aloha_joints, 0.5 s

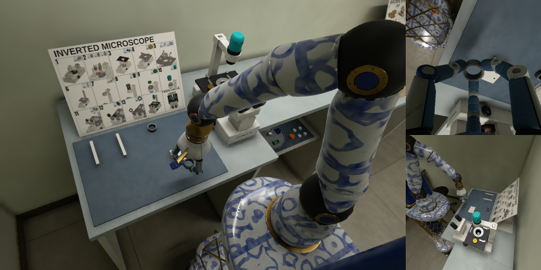R joints -48 13 -15 132 4 32 30, 346 189 105, 6 1 -100, 100 1 6, 27, tips 0 -21 146, 19 11 146, -19 11 146. Torso joints 577. Base. Camera 11 409 754, 50 -37 -78, -44 -89 14
[-0.836, 0.232, -0.256, 2.296, 0.068, 0.565, 0.523, 0.19, 0.000, -0.021, 0.146, 0.019, 0.011, 0.146, -0.019, 0.011, 0.146, 0.577, 0.000, 0.000, 0.000]

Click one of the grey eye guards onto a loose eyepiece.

[-0.861, -0.180, -0.318, 2.349, -0.275, 0.741, 0.710, 0.09, 0.000, -0.005, 0.138, -0.002, 0.001, 0.135, 0.001, -0.001, 0.135, 0.577, 0.000, 0.000, 0.000]
